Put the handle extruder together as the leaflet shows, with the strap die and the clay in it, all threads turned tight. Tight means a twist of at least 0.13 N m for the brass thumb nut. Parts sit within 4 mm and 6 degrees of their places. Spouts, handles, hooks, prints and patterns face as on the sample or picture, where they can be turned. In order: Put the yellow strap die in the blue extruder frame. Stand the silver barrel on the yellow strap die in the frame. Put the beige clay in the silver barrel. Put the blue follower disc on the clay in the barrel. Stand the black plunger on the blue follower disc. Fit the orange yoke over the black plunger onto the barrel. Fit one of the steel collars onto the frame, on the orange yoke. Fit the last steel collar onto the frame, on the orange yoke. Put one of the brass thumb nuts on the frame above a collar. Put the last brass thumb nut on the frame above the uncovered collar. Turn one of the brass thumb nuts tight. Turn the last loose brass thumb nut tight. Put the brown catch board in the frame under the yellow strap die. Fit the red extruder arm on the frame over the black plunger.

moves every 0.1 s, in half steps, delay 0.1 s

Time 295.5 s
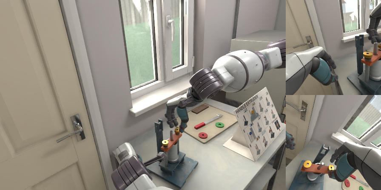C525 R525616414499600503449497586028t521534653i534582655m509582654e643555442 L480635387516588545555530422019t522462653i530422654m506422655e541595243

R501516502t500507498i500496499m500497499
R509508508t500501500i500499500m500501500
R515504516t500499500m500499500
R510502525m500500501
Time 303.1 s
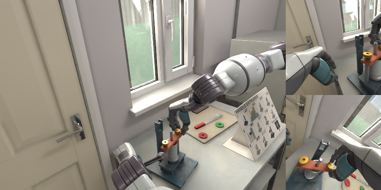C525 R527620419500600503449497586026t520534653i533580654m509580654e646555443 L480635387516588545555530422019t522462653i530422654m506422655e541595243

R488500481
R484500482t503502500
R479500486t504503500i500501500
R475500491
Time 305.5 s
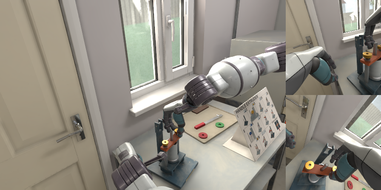C525 R521620415500600503449498586031t519529654i534580655m509581654e639558441 L480635387516588545555530422019t522462653i530422654m506422655e541595243

Rt506512498
Rt507514497
R497500502t507513497i500502500m500502500
R505500494t507514497
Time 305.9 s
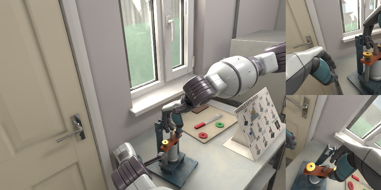C525 R521620415500600503449498586030t521530654i534580655m509581654e639558441 L480635387516588545555530422019t522462653i530422654m506422655e541595243

R513500487501498502500t506514497
R519500495500478503500t505512497e538480516
R521500504500454503500e562464525
R517498509500444503500t501504499e567460524
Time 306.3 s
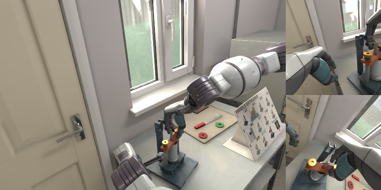C525 R524620413499600503439497579022t527540652i534582655m509582654e646554443 L480635387517588545555530422019t522462653i530422654m506422655e541595243

R508498507500442503500t496501500
R502498506500442503500t493499500
R501498504498440501500t492498500
R502498506498440501500t492497500
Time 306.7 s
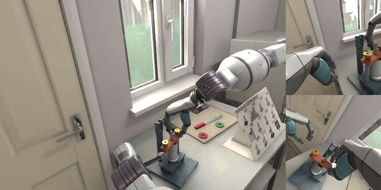C525 R525620413498600502409497541022t527540652i534582655m509582654e656548447 L480635387516588545555530422019t522462653i530422654m506422655e541595243

R500498507500446503500t493497501i500498500m500499501
R502498506500466503500t496496501i500494500m500496500
R501500502498490501500i500499500m500495500
R500500500497514500500m500495500e494500499
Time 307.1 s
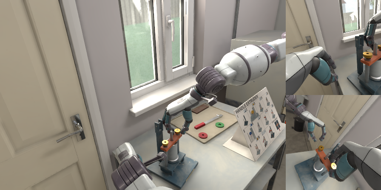C525 R526620414497600501402497517023t521535653i534578655m509579654e660545448 L480635387516588545555530422019t522462653i530422654m506422655e541595243

R499500498499532498500m500495500
R499500498500540500500m500495500
R499502498500542500500m500495500
R499500498500542500500m500495500
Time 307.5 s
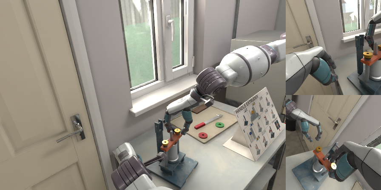C525 R526620414497600501408497539023t521534653i534581655m509574655e657548447 L480635387516588545555530422019t522462653i530422654m506422655e541595243

R499500498502542499500t501509498i499495499m500496498
R499502498502542499500t502521494i498489497m499491495e464518490
R499502498502542499500t504533488i498483494m499485491
R499500498502542499500t505535486i498485495m499482491
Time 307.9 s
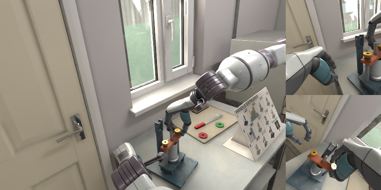C525 R525620414498600502425497566016t520538652i533575653m509573654e651552445 L480635387516588545555530422019t522462653i530422654m506422655e541595243

R497500500500542497500t506535486m499482491
R497500500500542497500
R497500500502542499500
R498502501502542499500t509535487m497481491e455520484
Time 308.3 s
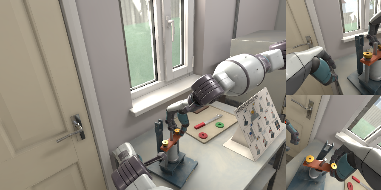C525 R525620414499600502451497587013t517539652i533572653m510573654e643557442 L480635387516588545555530422019t522462653i530422654m506422655e541595243

R500502500500542497500
R500502500500542497500t512534487
R500502503502540499500
R501502502502526499500
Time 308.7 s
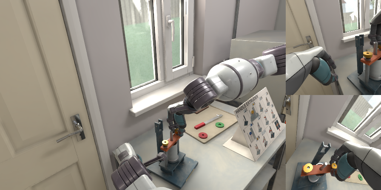C525 R525620414500600503476497597012t515540652i533572653m508573654e634562438 L480635387516588545555530422019t522462653i530422654m506422655e541595243

Rt514533486
hold
hold
Rt508517495i499494498m500490496
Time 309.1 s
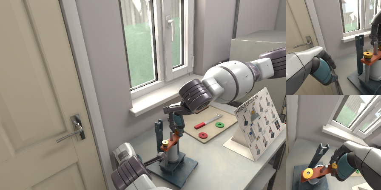C525 R525620414500600503483497598012t515540651i534572653m508573654e633563437 L480635387516588545555530422019t522462653i530422654m506422655e541595243

Rt499500500i500499500m500499500
Rt500499500i500501500m500501500
R501502502
Rt501500500i499502500m500501500
Rm500501500
Rt502498500i500504500m500503500
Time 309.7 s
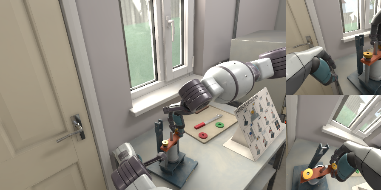C525 R525620414500600503484497599017t514537652i533574653m508575655e633563437 L480635387516588545555530422019t522462653i530422654m506422655e541595243

Rt502498500i500504500
Rt502498500i500504500
Rt500499500i500501500
Rt502500501i500501501m500503500
Rt504500501i500501501m501503500
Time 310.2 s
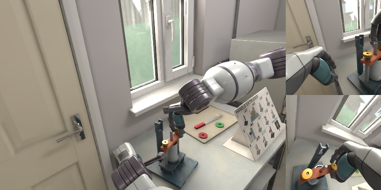C525 R525620414500600503484497599022t516535652i534578653m508577655e633563437 L480635387516588545555530422019t522462653i530422654m506422655e541595243

hold
Rt503500501i500501501
Rt502500500
R500500500500486500500t502499500i500503500m500502500
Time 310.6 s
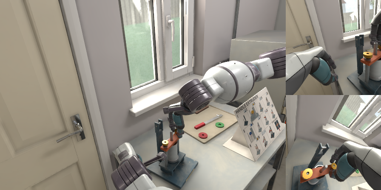C525 R525620414500600503483497599025t520535653i534580655m509580655e633563437 L480635387516588545555530422019t522462653i530422654m506422655e541595243

R500500500500460500500e537474522
R503500500500440500500
R503498500498432501500t500499500
R500498500500432503500
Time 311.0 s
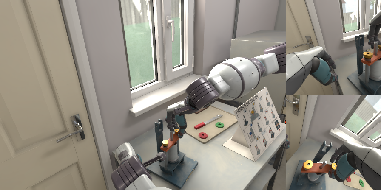C525 R525620414500600503443497582028t521534653i534582654m509582655e643557442 L480635387516588545555530422019t522462653i530422654m506422655e541595243

R500496500500434503500e564460524
R500498500497434502500
R500498503497432502500
R501500502497432502500
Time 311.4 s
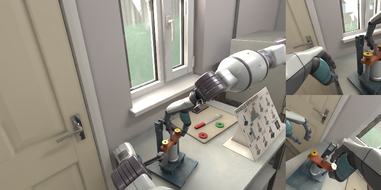C525 R525620414499600503414498550028t521534653i534582654m509582655e654549446 L480635387517588545555530422019t522462653i530422654m506422655e541595243

R501498502498434504500
R500496503498448504500t500503500i500497500m501496500e526470510
R501498502498474501500t500504500i500496500m501495500
R502500499498502501500t500504500i500501500m500495500
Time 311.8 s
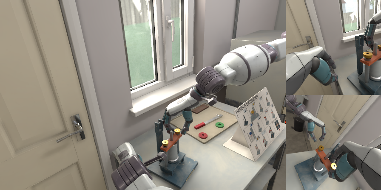C525 R526620414497600501401497517022t521537653i534580654m509578655e660544448 L480635387516588545555530422019t522462653i530422654m506422655e541595243

R500498500498526501500t500504500m500495500
R500500500500538500500t500499500i500503500m500495500
R499500498500542500500t501505498i500496499m500497498
R498502497499542498500t502520494i499488498m499492496
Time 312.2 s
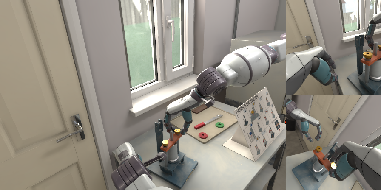C525 R526620414497600501410497543019t521538652i534580654m509575654e658547447 L480635387516588545555530422019t522462653i530422654m506422655e541595243

R496502498500542497500t504532488i498483495m499486492
R497500500502542499500t505534486i498485495m499484492e465516491
R496500501502542499500t506534486i498486495m499484492
R496500501502532499500
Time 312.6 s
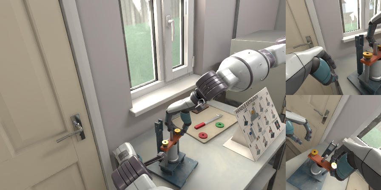C525 R526620414498600502426497568013t517541652i534574653m510574653e652551445 L480635387516588545555530422019t522462653i530422654m506422655e541595243

R497498502502516499500
Rt510534486
hold
hold
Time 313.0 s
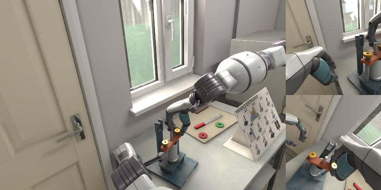C525 R526620414499600502429497570013t517541652i534574653m510574653e650553445 L480635387516588545555530422019t522462653i530422654m506422655e541595243

R497500502500520500500
R497500502500536500500
R497500502502542499500t511534486
R497500502502540499500
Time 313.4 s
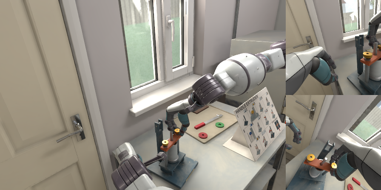C525 R525620414499600502444498583013t517541652i534574653m510574653e645556443 L480635387516588545555530422019t522462653i530422654m506422655e541595243

R497500502502526499500
R498500501502512499500
Rt513535485m498483492
hold
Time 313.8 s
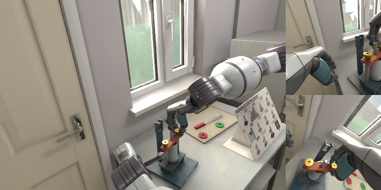C525 R525620414500600503454497589013t517541652i534574653m510575654e642558441 L480635387516588545555530422019t522462653i530422654m506422655e541595243

Rt510527491i497491497m498487495
Rt504509498i499497499m499495498
Rt500499500i501500500m501500500
Ri501500500m501501500
Rt501500500i500501500
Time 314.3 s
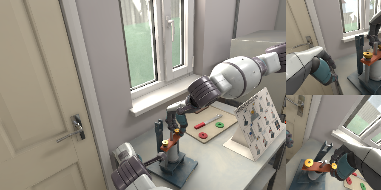C525 R525620414500600503454497589017t516538652i535575653m510576654e641558441 L480635387516588545555530422019t522462653i530422654m506422655e541595243

Rt501500500i499502500m500501500
Rt501499500i499503500m500503500
Rt501499499i500503499m500503499
Rm500501499
Ri501500500
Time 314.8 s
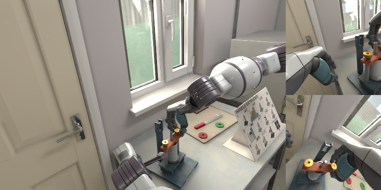C525 R525620414500600503454497589021t516537651i535578653m510579653e641558441 L480635387516588545555530422019t522462653i530422654m506422655e541595243

Ri500498501
hold
hold
R500496500
R498492501
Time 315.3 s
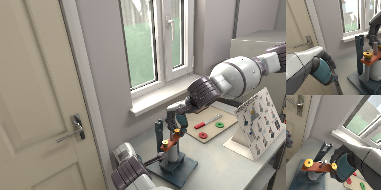C525 R525620414500600503454497589020t517537651i534576654m510578653e641558441 L480635387516588545555530422019t522462653i530422654m506422655e541595243

R498484501e501488504
R500476500t500499500i500501499m500502500e499484506
R496456495i500501500e494484505
R491444489500496500500t501498501i500502500e491484505
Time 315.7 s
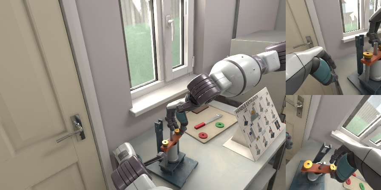C525 R525616414500600503454497589021t517536651i534576653m510579653e641556442 L480635387516588545555530422019t522462653i530422654m506422655e541595243

R485446481500482500500t503498501i500503501m499502501e498480507
R482460476500466500500t503499501i499504501e507476509
R480474475498454501500t503500501
R479480476498450501500t502500501
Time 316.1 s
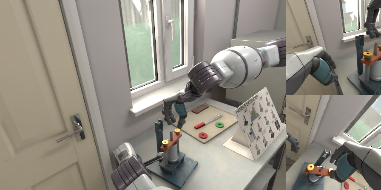C525 R521605409499600503436497577026t520534653i534581654m509581654e641551443 L480635387516588545555530422019t522462653i530422654m506422655e541595243

R479484473498448501500
R477488470498446501500i500501500
R477492470498448501500
R475494471498448501500e505484506
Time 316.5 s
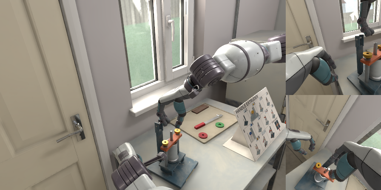C525 R517603404499600502414498551027t521534653i533581654m509582654e643549445 L480635387516588545555530422019t522462653i530422654m506422655e541595243

R475500471497448500500
R476510473497454500500
R482534476498472501500
R488552481498488501500
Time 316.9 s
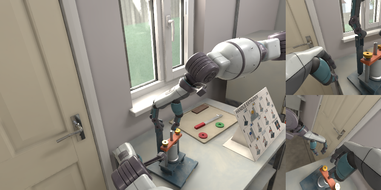C525 R512604398499600501402499518027t521534653i533582654m509582654e642548445 L480635387516588545555530422019t522462653i530422654m506422655e541595243

R494548489
R498528497
R500512500
R500506500
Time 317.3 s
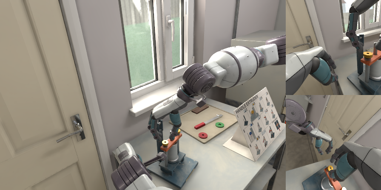C525 R511612396499600501401499516027t521534653i533582654m509582654e641551443 L480635387516588545555530422019t522462653i530422654m506422655e541595243

hold
hold
R500502500
hold
hold
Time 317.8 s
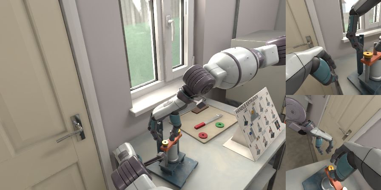C525 R511613396499600501401498516027t521534653i533582654m509582654e641551443 L480635387516588545555530422019t522462653i530422654m506422655e541595243

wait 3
R500504500
R498512501500502500500
R497522500
R497526500501502502500t501501500m500499500
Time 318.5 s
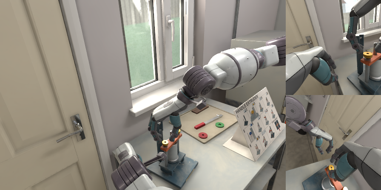C525 R511615396499600500401499517027t521534653i533582654m509582654e641553443 L480635387516588545555530422019t522462653i530422654m506422655e541595243

R498524501t501503499e499504498
R500516503t501507499i500498500m500498500
R500508513t500501500m500499500
R499504521t500503500i500499500
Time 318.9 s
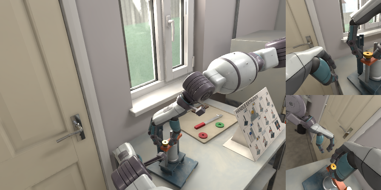C525 R510619396498600501401498517023t522537653i533581654m509580654e641553443 L480635387516588545555530422019t522462653i530422654m506422655e541595243

R488502524t499499500
R481502517
R488500501
R503500488t500501500
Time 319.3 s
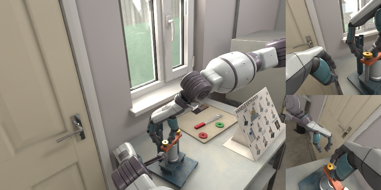C525 R508619400498600501401498517027t520533653i533580654m509580654e640553443 L480635387516588545555530422019t522462653i530422654m506422655e541595243

R507500479
R504500476t502503500
R498502474t503503499
R490502477t504505499
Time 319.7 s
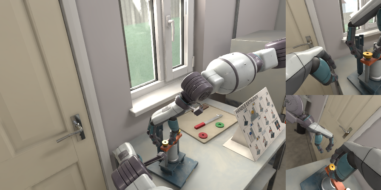C525 R509619396498600501402498517027t519532654i533580654m509580654e640554442 L480635387516588545555530422019t522462653i530422654m506422655e541595243

R484502479
R485500484t503506499
R508502481t502507499
R533502480t501506499
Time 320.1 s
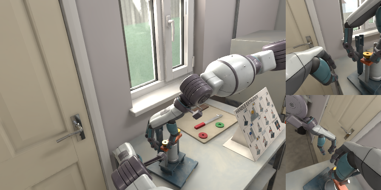C525 R507619392498600501402498517023t523537653i533580654m509580654e637556441 L480635387516588545555530422019t522462653i530422654m506422655e541595243

R529502495t499501500e519492508
R509498515t498498500
R505500526t498497501
R509502531
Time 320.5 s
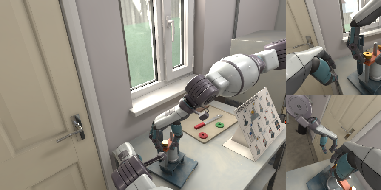C525 R511619392497600501401497517024t522537653i533580654m510583655e641554442 L480635387516588545555530422019t522462653i530422654m506422655e541595243

R508500534m499495499
R504498535
R506498531i500498500
R506500524i500496500m500501500
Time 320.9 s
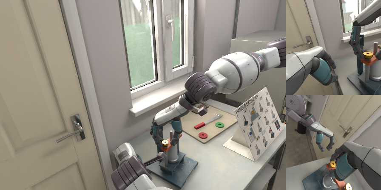C525 R512619399498600501401498517026t522535654i534584655m509579654e644553444 L480635387516588545555530422019t522462653i530422654m506422655e541595243

R485500509i499495499
R463500498i499495499
R472500486i500499500
R497502482i500501500
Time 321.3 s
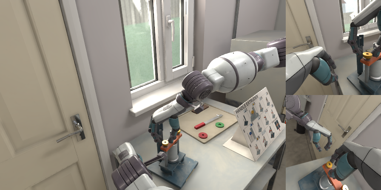C525 R508619400498600501402498517024t521535654i533579654m509580654e640554442 L480635387516588545555530422019t522462653i530422654m506422655e541595243

R507500479
R506500475t504502499e493498498
R498502474
R490502477t505504499
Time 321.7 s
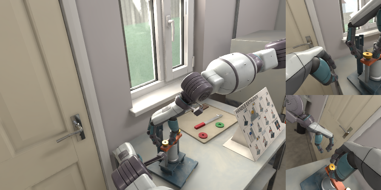C525 R509619396498600501401498517027t519533653i533580654m509580654e640554442 L480635387516588545555530422019t522462653i530422654m506422655e541595243

R484502482
R485500484t503506499
R508500481
R533500480t500505499
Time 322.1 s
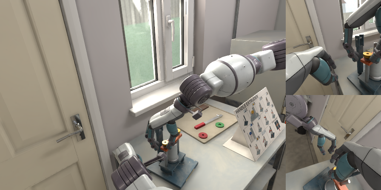C525 R508620391498600501401498517023t524537653i533580654m509580654e637555441 L480635387517588545555530422019t522462653i530422654m506422655e541595243

R529500495t498500500
R509500515t498498501
R505502526
R510502533m500496499
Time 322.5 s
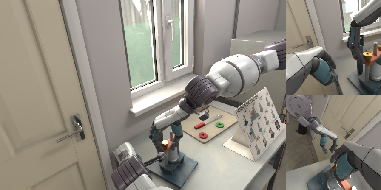C525 R511620392497600501401497517025t522536653i533580654m509584655e641555442 L480635387516588545555530422019t522462653i530422654m506422655e541595243

R508500534m500495499
R503500533
R506500531
R507500525i500496500m500501500
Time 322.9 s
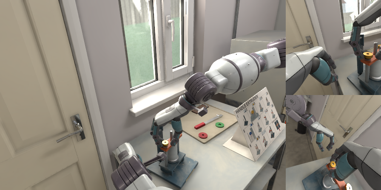C525 R512620399498600501401498517026t522536653i534584655m509579654e644553443 L480635387516588545555530422019t522462653i530422654m506422655e541595243

R484500512e487494500
R463500498i499495499
R472500486
R495500481i500501500
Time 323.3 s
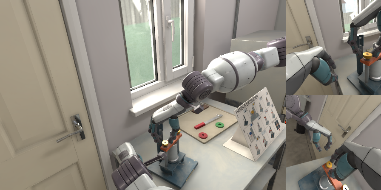C525 R508620400498600501401498517024t521535654i533579655m509580655e640553443 L480635387516588545555530422019t522462653i530422654m506422655e541595243

R507500479
R504500476
R498500474
R489502476t504503499
